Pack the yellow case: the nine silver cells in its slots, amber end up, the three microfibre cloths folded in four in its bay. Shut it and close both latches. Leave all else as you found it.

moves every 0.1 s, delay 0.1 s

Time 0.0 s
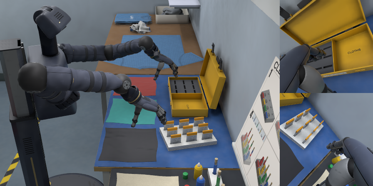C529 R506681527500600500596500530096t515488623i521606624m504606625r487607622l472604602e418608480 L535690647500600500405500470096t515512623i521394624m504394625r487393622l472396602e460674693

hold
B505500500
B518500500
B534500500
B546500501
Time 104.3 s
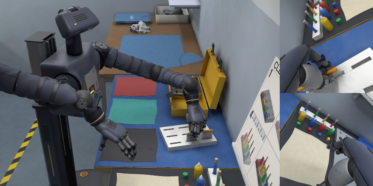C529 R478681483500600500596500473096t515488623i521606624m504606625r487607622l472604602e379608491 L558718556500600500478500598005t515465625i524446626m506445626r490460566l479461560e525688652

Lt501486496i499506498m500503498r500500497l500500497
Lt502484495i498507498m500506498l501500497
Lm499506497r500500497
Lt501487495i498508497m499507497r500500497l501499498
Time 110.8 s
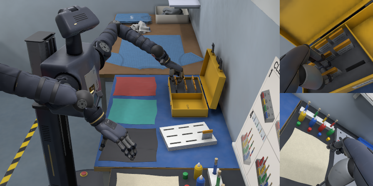C529 R478681483500600500596500473096t515488623i521606624m504606625r487607622l472604602e379608491 L555718683505600499400505497002t515463624i524446626m506445625r490458556l478458551e467651732

hold
hold
Lt501493498i499504498m500503498
Lt501500500i500501500m500501500
Lt500502500i500498500m500498500
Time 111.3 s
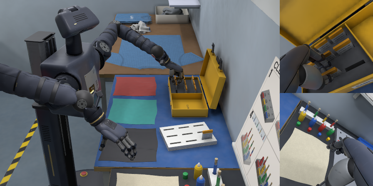C529 R478681483500600500596500473096t515488623i521606624m504606625r487607622l472604602e379608491 L555718683505600499400505497003t515464625i524446626m506445625r490458556l478458551e467651732

Lt500503500i500497500m500497500
Lt500503500i500496500m500496500
Lt500507500i500490500m500492500r500501502l500501501
Lt500509500i500488500m500490500r500501506l501502505
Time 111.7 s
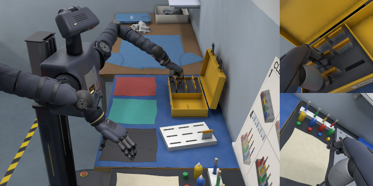C529 R478681483500600500596500473096t515488623i521606624m504606625r487607622l472604602e379608491 L555719683505600499400505497013t515468625i524441626m506440625r490458556l478458551e467651732

Lr500501505l500501503
Lt500504500l501502505
Lr500500502l500500503
Ll500500502
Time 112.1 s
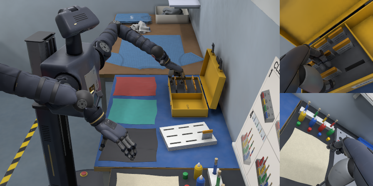C529 R478681483500600500596500473096t515488623i521606624m504606625r487607622l472604602e379608491 L555719683505600499400505497028t515475625i524432626m506432625r490459562l478460556e467651732

Lr500500502l500500502
Lr500500502
hold
Lr500500502l501500501
hold
Lr500500502
L500496500l500501501
L500488500
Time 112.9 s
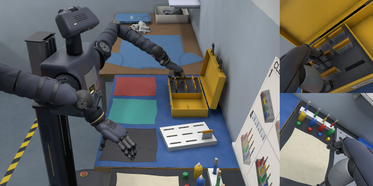C529 R478681483500600500596500473096t515488623i521606624m504606625r487607622l472604602e379608491 L555719683505600499400505497029t515475625i524432626m506432625r490460566l479460559e467651732

L500479499
L500472498
L502471490500503500500l501500500
L505475476500508500500
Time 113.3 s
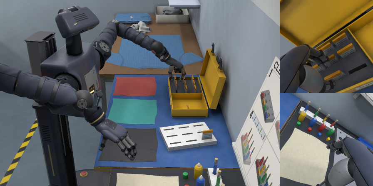C529 R478681483500600500596500473096t515488623i521606624m504606625r487607622l472604602e379608491 L555709683505600499400505497029t515475625i524432626m506432625r490460566l478461560e466650732

L508483464500512500500
L510493458501514501500
L510499456501514501500
L510500456500514500500
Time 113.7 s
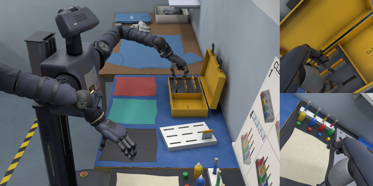C529 R478681483500600500596500473096t515488623i521606624m504606625r487607622l472604602e379608491 L558703667504600499401504515029t515475625i524432626m506432625r490460566l479461560e478660729

L510500456500515500500
L510500455500515500500
L510500455500514500500
L509500456500514500500
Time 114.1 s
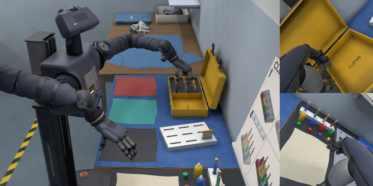C529 R478681483500600500596500473096t515488623i521606624m504606625r487607622l472604602e379608491 L561703648503600499407504536029t515475625i524432626m506432625r490460566l479461560e492671721

L509500456500514500500
L510500456500514500500e532513472
L510500456500515500500e531511470
L509500456501515500500e530509468
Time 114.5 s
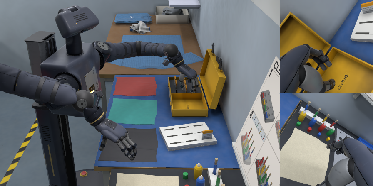C529 R478681483500600500596500473096t515488623i521606624m504606625r487607622l472604602e379608491 L565703628503600499416503555029t515475625i524432626m506432625r490460566l479461560e506678708

L509500456501514500500e528507467
L510499456500514500500
L510500456499514500500
L510500456500514500500
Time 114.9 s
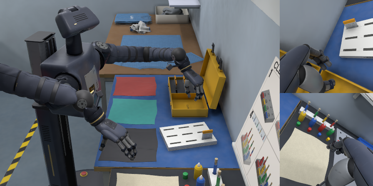C529 R478681483500600500596500473096t515488623i521606624m504606625r487607622l472604602e379608491 L568703609501600499430501572029t515475625i524432626m506432625r490460566l479461560e517680693

L510499456500514500500
L509500455500514500500
L509500456500514500500
L509500456500515500500
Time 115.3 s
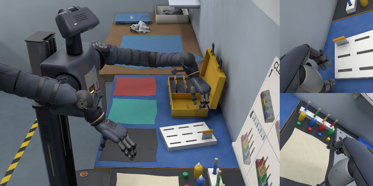C529 R478681483500600500596500473096t515488623i521606624m504606625r487607622l472604602e379608491 L571703590501600500447501585029t515475625i524432626m506432625r490460566l479461560e524681675

L510500456500515500500
L510499456500514500500
L509504458500513500500
L508512461500512499500
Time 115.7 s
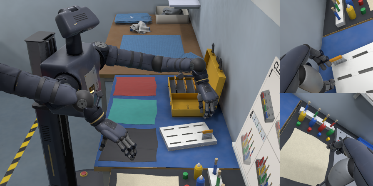C529 R479681483500600500596500473096t515488623i521606624m504606625r487607622l472604602e379608491 L575703570500600500467500594029t515475625i524432626m506432625r490460566l479461560e528678655

L506521470500509499500
L504528485499505500500
L501529496
L500524501e498509503
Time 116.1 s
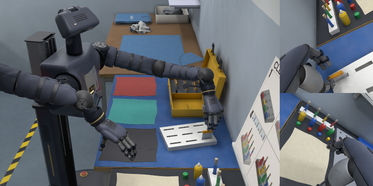C529 R478682483500600500596500473096t515488623i521606624m504606625r487607622l472604602e379608491 L576713560499600500478500598029t515475625i524432626m506432625r490460566l479461560e527681646

L500515501500500499500e499505503
hold
L499501499
L500500500
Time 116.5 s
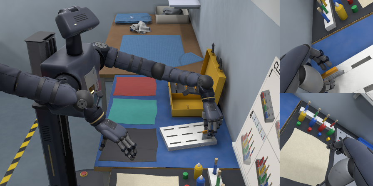C529 R478681483500600500596500473096t515488623i521606624m504606625r487607622l472604602e379608491 L576718560500600500478500598029t515475625i524432626m506432625r490460566l479461560e527683647

hold
Lt500494500i499506500m500505500
hold
Lt500494500i500506500m500505500
